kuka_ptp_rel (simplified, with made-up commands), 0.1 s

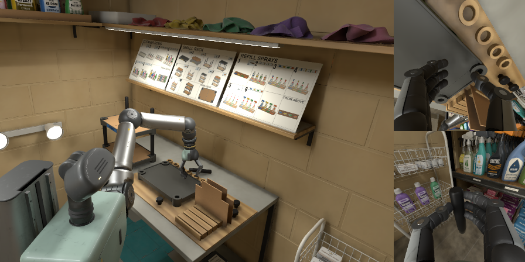R joints 20 21 -50 88 33 -26 116, 715 -110 624, 98 7 -18, 7 -100 0, 18, tips 0 -20 144, 23 15 146, 0 15 146, -23 15 146. L joints 13 132 -33 93 -64 48 -95, 327 642 875, 11 -15 -98, 99 -4 12, 44, tips 0 32 145, 23 -30 147, 0 -30 147, -23 -30 147. Torso joints 478. Base. Camera 380 -593 1619, -3 93 -37, 100 5 6

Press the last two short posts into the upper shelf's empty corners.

R: PTP_REL {A1 0.06, A2 -0.21, A3 -0.05, A4 -0.26, A5 0.05, A6 0.09, A7 -0.05}
R: GRIP(3.1)
L: PTP_REL {A1 -7.14, A2 1.03, A3 0.46, A4 -5.16, A5 2.35, A6 3.05, A7 -7.88}
L: GRIP(44.3)
